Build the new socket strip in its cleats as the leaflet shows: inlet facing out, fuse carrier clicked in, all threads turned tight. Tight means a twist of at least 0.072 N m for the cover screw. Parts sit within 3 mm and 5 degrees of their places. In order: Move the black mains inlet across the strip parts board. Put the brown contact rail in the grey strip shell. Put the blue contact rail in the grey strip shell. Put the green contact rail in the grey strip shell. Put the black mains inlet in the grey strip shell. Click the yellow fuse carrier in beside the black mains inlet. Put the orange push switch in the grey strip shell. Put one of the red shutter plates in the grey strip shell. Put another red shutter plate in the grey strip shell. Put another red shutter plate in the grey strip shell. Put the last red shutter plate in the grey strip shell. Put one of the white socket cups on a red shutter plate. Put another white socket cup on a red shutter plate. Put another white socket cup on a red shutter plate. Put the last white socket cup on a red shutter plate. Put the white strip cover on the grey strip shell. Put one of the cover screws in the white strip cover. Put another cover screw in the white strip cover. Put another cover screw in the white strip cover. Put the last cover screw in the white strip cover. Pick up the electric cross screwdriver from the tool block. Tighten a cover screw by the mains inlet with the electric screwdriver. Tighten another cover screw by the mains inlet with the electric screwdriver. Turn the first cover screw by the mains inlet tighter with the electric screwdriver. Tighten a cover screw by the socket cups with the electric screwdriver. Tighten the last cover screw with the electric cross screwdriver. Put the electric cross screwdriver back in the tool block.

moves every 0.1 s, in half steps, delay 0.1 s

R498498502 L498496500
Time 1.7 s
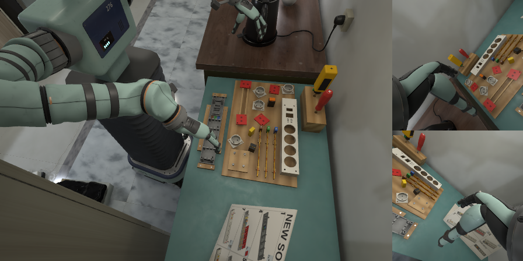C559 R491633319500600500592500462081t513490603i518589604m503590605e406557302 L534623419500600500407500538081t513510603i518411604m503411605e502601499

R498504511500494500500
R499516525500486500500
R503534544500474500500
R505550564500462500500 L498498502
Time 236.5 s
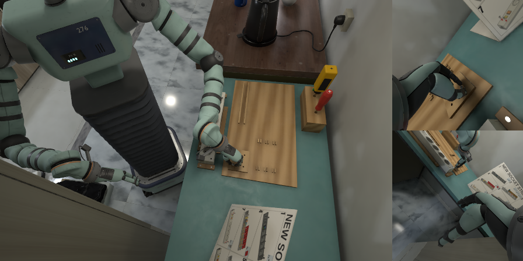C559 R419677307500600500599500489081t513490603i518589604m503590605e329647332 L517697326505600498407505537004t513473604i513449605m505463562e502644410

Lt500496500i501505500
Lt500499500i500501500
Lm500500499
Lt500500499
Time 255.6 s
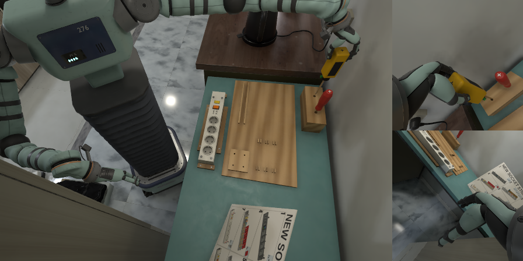C559 R419677307500600500599500489081t513490603i518589604m503590605e329647332 L609635394500600500402500521037t513486604i518435606m503437605e523601437

L470472505500516500500i500515497m501505499
L440480508500532500500
L411492510500550500500t502478495i500516497
L397498512501560502500m500506498e470508593
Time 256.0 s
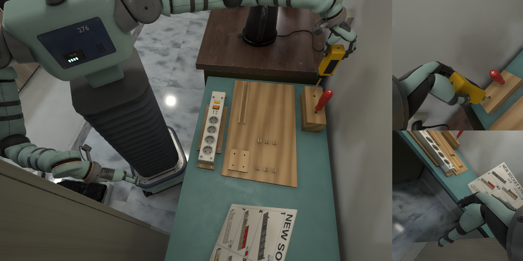C559 R420677306500600500599500489081t513490603i518589604m503590605e329647332 L602632394501600500406500534037t513486604i518435605m504437605e521599447

L395498513499562502500e470532574
L397500510499562502500e469542562
L397500510501562502500e468538554
L397500512501562502500
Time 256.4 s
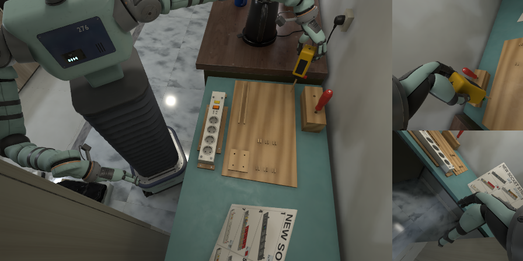C559 R419677307500600500599500489081t513490603i518589604m503590605e329647332 L580633396501600500431501572037t513486604i518435606m504437605e514604465

L397500512501562502500
L395500513501564502500
L395500513501564502500
L397500512501562502500
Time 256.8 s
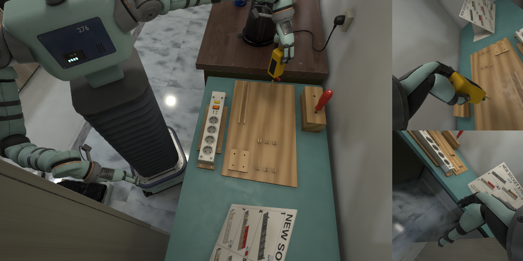C559 R419677307500600500599500489081t513490603i518589604m503590605e329647332 L558634399501600500471500596037t513486604i518435606m504437605e508611474

L397500510501562502500
L397502510501562502500
L397502512501562502500
L397502512501562504500
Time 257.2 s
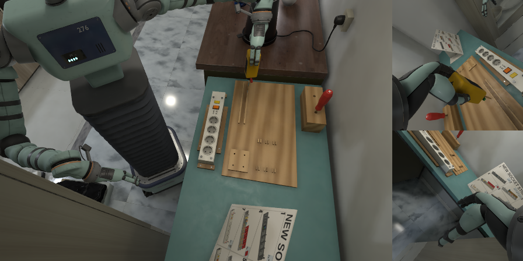C559 R419677307500600500599500489081t513490603i518589604m503590605e329647332 L536635401502600500517499598037t513486604i518435606m504437605e503614479

L397500510501562504500
L399500512501562502500e494504506
L403502513501558502500
L425504508499546502500
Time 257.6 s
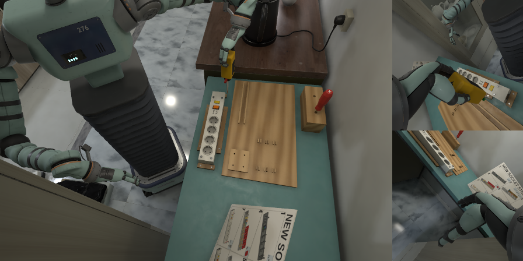C559 R419677307500600500599500489081t513490603i518589604m503590605e329647332 L514636403502600500560499580037t513486604i518435606m504437605e500615482

L447508506499532502500
L470510503501518502500
L486510502
L494506502
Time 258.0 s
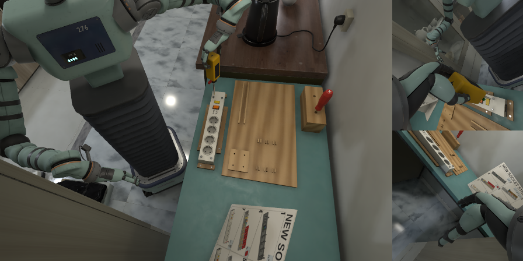C559 R419677307500600500599500489081t513490603i518589604m503590605e329647332 L502639405501600500578499562037t513486604i518436606m504437605e500615482

L496500501
hold
L498496501t503479495
hold
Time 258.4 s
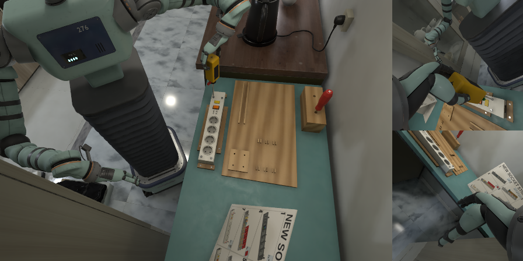C559 R419677307500600500599500489081t513490603i518589604m503590605e329647332 L502640405500600500579500562037t513486604i518436606m504437605e500616482

hold
hold
hold
L497502503
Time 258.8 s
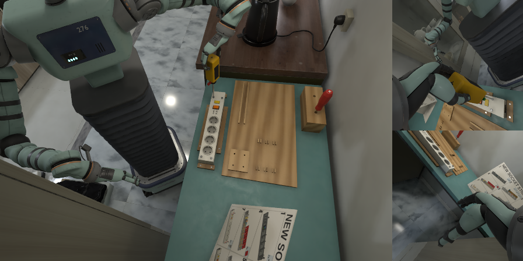C559 R419677307500600500599500489081t513490603i518589604m503590605e329647332 L502641405500600500579500562037t513486604i518436606m504437605e500616482

L495508504
L497508503
L496506501
L496506501
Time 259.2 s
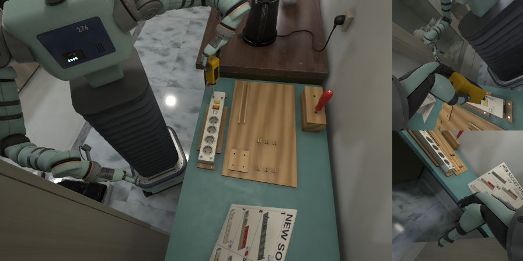C559 R419677307500600500599500489081t513490603i518589604m503590605e329647332 L502643405500600500579500562037t513486604i518436606m504437605e499618483

L498506501
L498506501t502477495i499517496
L499506502t502476495
Lt502475494i499518496m500506499
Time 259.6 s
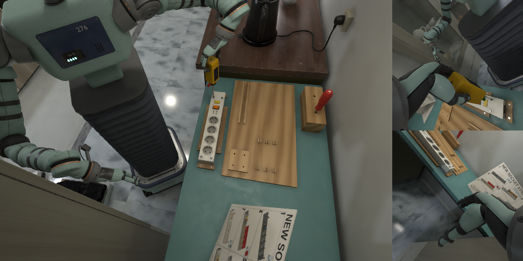C559 R419677307500600500599500489081t513490603i518589604m503590605e329647332 L501644405501600500579500562037t514486604i518436605m504438605e498618482

L501506502
L501508502
hold
hold
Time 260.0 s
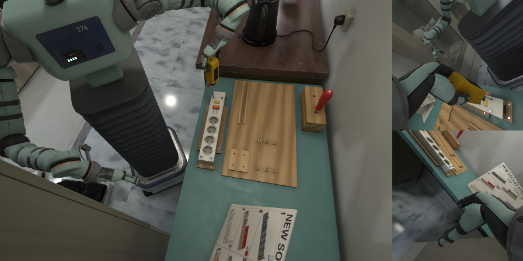C559 R419677307500600500599500489081t513490603i518589604m503590605e329647332 L501644405501600500579500562037t513486604i518436605m503438605e498618483

hold
hold
L502508501
hold
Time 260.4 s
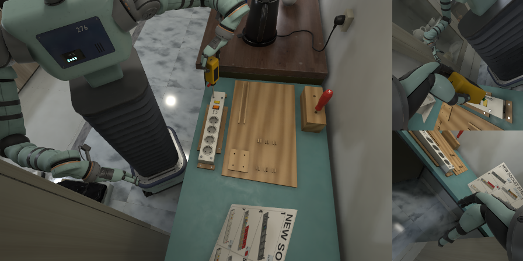C559 R419677307500600500599500489081t513490603i518589604m503590605e329647332 L502644405501600500579500562037t513486604i518436605m503438605e498619483

hold
hold
L501508502
hold
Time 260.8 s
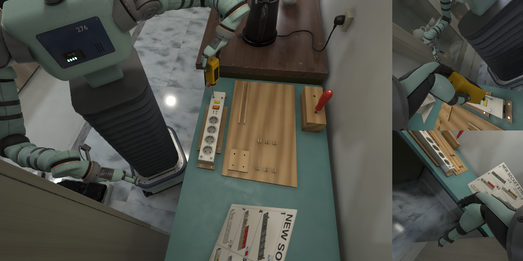C559 R419677307500600500599500489081t513490603i518589604m503590605e329647332 L502644405500600500579500562037t513486604i518436605m503438605e498619483

hold
hold
L501508502
hold
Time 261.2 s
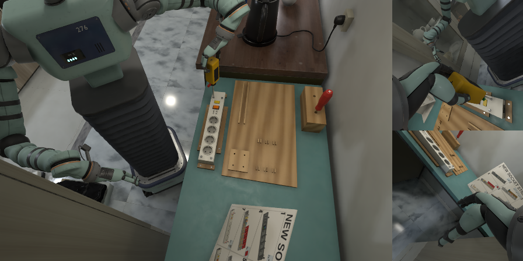C559 R419677307500600500599500489081t513490603i518589604m503590605e329647332 L502644405500600500579500562037t513486604i518436605m503438605e498619483

hold
hold
L501508502
hold
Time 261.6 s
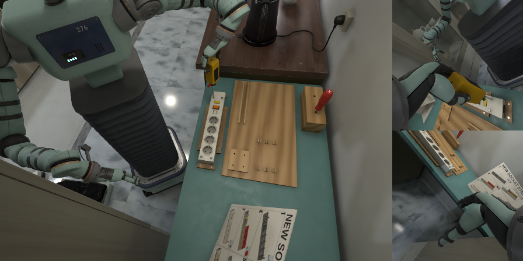C559 R419677307500600500599500489081t513490603i518589604m503590605e329647332 L502644405500600500579500562037t513486604i518436605m503438605e498619483

hold
hold
hold
hold
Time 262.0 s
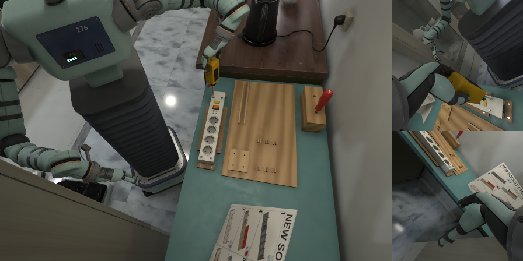C559 R419677307500600500599500489081t513490603i518589604m503590605e329647332 L502645405500600500578500562037t513486604i518436605m503438605e498619483

hold
hold
Lt498475494
hold
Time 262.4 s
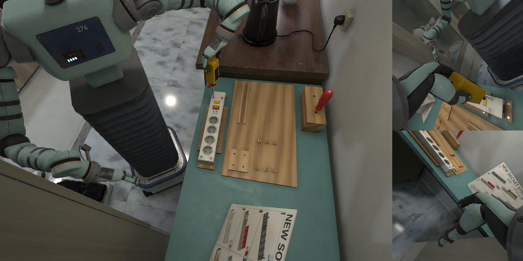C559 R419677307500600500599500489081t513490603i518589604m503590605e329647332 L502645405500600500578500562037t517486605i517436605m503439605e498619483

hold
Lt493475494m501503499
Lt489475494
Lt485475493
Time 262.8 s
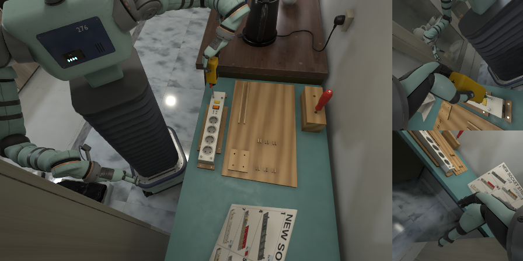C559 R419677307500600500599500489081t513490603i518589604m503590605e329647332 L502645405500600500578500563036t524486604i515435605m503441604e498619483

Lt483474493m501501500
Lt482474493
L496504501500504500500t481474493i503519496m501502500
L499504502500494500500
L499502502502484499500
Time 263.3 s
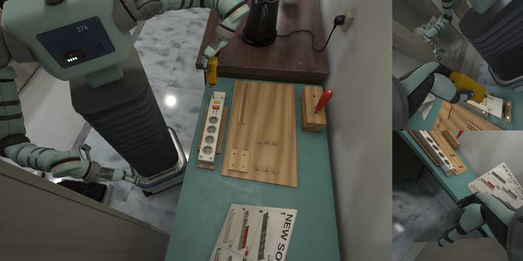C559 R419677307500600500599500489081t513490603i518589604m503590605e329647332 L502645405500600500577500564036t524486604i514435605m503440604e497620483

L499502502502478499500
L499500502500476500500t484476493i503518496m501503499
L499496502500476500500
L498494501500478500500e485512507
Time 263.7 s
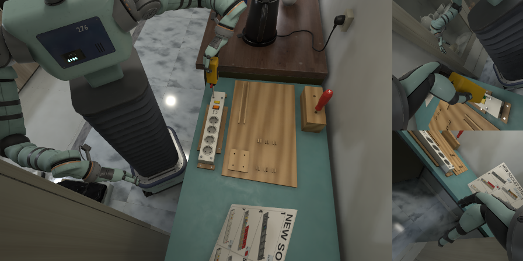C559 R419677307500600500599500489081t513490603i518589604m503590605e329647332 L502645406500600500563500577037t517486605i516435605m504438605e494621486

L498494501500482500500
L498492501500484500500
L498490501500486500500
L496490501499488498500
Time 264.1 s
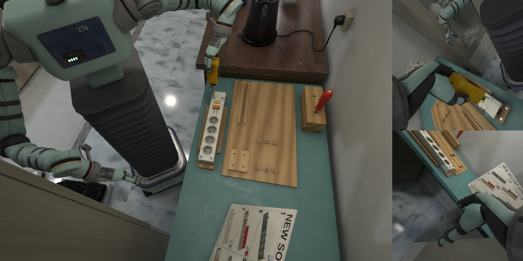C559 R420677307500600500599500489081t513490603i518589604m503590605e329647332 L503644406500600500549500587037t511486604i517435605m504437605e490623488

L496490501499488498500t496478494m500507498
L496488501500490500500
L496488501500492500500t499479495i500517496
L496490501
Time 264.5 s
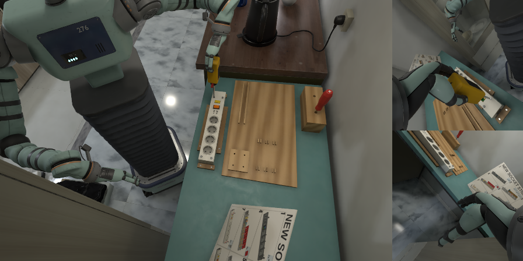C559 R419677307500600500599500489081t513490603i518589604m503590605e329647332 L503643406500600500540500592037t507485604i518435605m504436605e488623489

L497490503t502479496i500516497
Lt502479495
Lt503479495
hold
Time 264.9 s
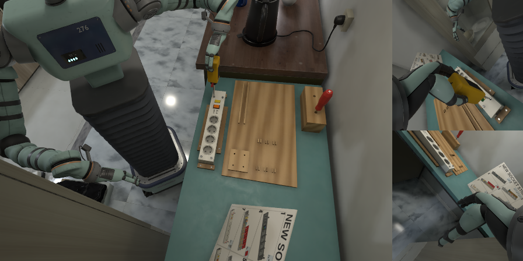C559 R419677307500600500599500489081t513490603i518589604m503590605e329647332 L503643406500600500538500593037t507486604i519436605m505436605e488623489

L498490501
L502478499502504499500t503478495
L508468498502512499500
L525472492499530498500t504479495
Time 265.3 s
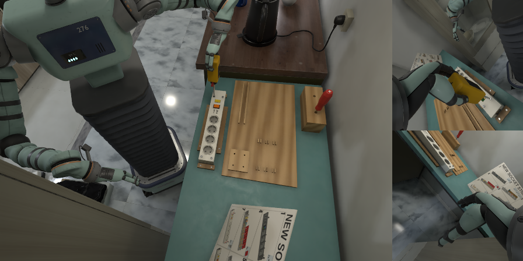C559 R419677307500600500599500489081t513490603i518589604m503590605e329647332 L503641406499600500539500592037t509486604i519436605m505436605e489622489

L536480487499542498500
L534484488500538500500
L524490491500530500500t497477494i499517496e533488471
L511498497499518498500e517500480
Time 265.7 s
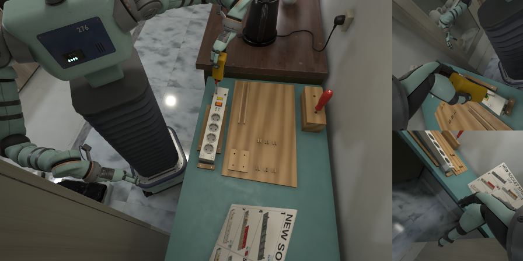C559 R420677307500600500599500489081t513490603i518589604m503590605e329647332 L510638403499600500560500580037t517487605i518435606m504438605e499615483

L502500499501508498500
L496498501
L494498502500502500500
hold
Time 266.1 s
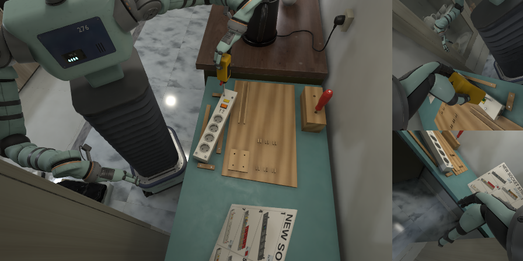C559 R419677307500600500599500489081t513490603i518589604m503590605e329647332 L513639403500600501567499574037t512486604i518435606m504437605e501615481

hold
hold
L494498500
L489500499t500477494
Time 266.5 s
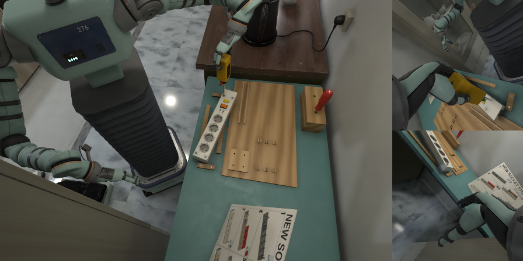C559 R420677307500600500599500489081t513490603i518589604m503590605e329647332 L512639403500600501567500574037t512486604i518435606m504437605e501616481

L489500499
L492500500
hold
L496494501498500501500
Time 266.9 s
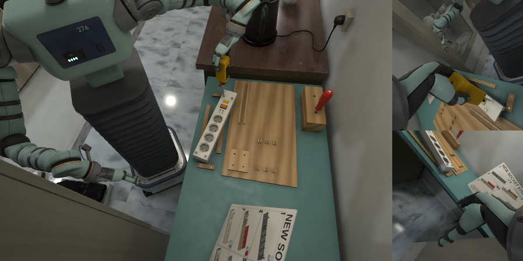C559 R419677307500600500599500489081t513490603i518589604m503590605e329647332 L511641403500600501567499574037t513486604i518435606m504437605e501617481

L496494501
hold
hold
L501496502t501477495m499506498
L506496505
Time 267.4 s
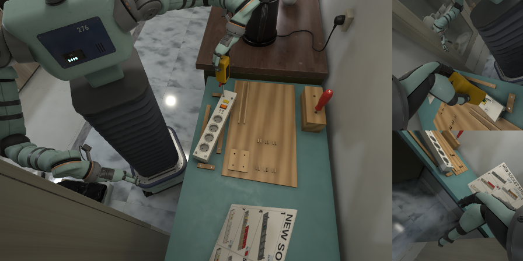C559 R419677307500600500599500489081t513490603i518589604m503590605e329647332 L511641403500600500567500574037t513486604i518435606m504437605e500617481

L504496505
L501496504
hold
hold
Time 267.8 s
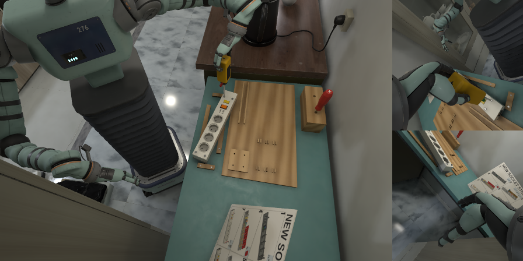C559 R419677307500600500599500489081t513490603i518589604m503590605e329647332 L513641403500600500567500574037t512486604i518436606m504437605e500617481

hold
hold
L499494502500504500500
L501492502500508500500
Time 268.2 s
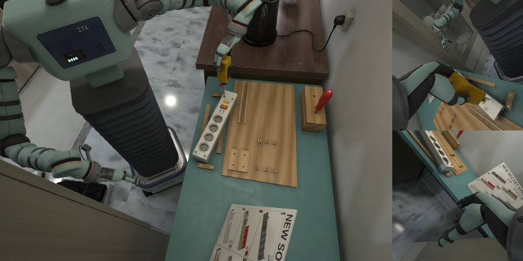C559 R419677307500600500599500489081t513490603i518589604m503590605e329647332 L513641403500600500567500574037t512486604i518436605m504437605e500617481

L501492502500510500500t504477495
L501494502500512500500
L499494502500504500500
L496492501500494500500
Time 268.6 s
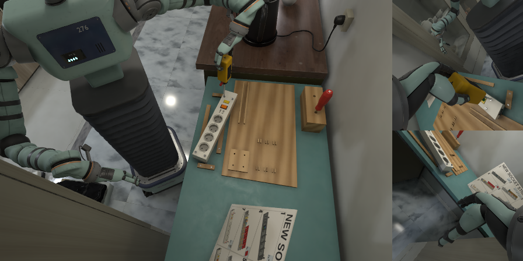C559 R419677307500600500599500489081t513490603i518589604m503590605e329647332 L514641404500600500572500569037t512486604i518436605m504437605e502616480

L496492501500488500500
L496494501500484500500
L496494501500482500500
L496492501499484498500
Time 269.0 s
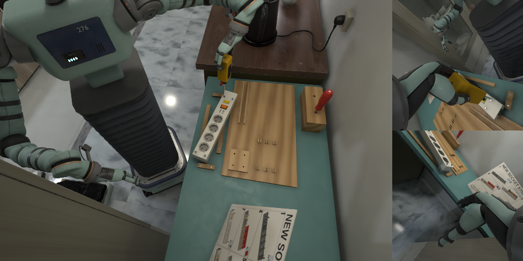C559 R419677307500600500599500489081t513490603i518589604m503590605e329647332 L514641404499600500567500575037t513486604i518436605m504437605e501616481

L496492501499494498500
L498494501500504500500
L498494501500510500500
L498494501500512500500
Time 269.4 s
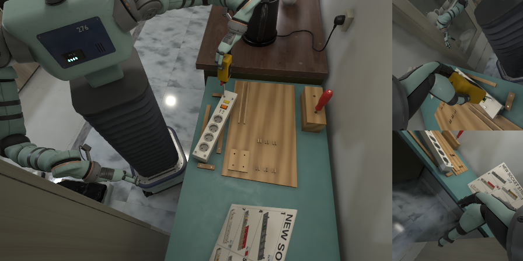C559 R419677307500600500599500489081t513490603i518589604m503590605e329647332 L514640404500600500563500578037t513486604i518436605m504437605e500617482

L496494501500508500500
hold
hold
hold
